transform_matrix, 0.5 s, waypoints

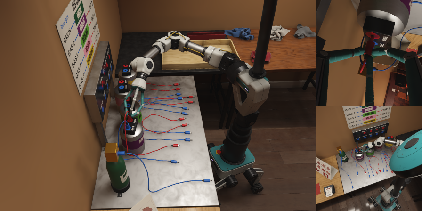R 726 -75 264, 53 67 -52, -71 69 17, 11, tips 0 -17 199, 10 6 198, -6 5 197. Base. Camera 848 792 1181, -22 -68 -70, -94 33 -2
matrix: -0.472 -0.707 0.527 0.726 -0.273 0.686 0.675 -0.075 -0.839 0.175 -0.516 0.264; gripper: 0.011; thumb: 0.000 -0.017 0.199; index: 0.010 0.006 0.198; middle: -0.006 0.005 0.197
base: 0.000 0.000 0.000

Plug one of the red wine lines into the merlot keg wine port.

matrix: -0.479 -0.705 0.522 0.726 -0.274 0.686 0.675 -0.075 -0.834 0.180 -0.522 0.255; gripper: 0.007; thumb: 0.000 0.006 0.191; index: -0.001 -0.011 0.192; middle: 0.004 -0.012 0.190
base: 0.000 0.000 -0.001
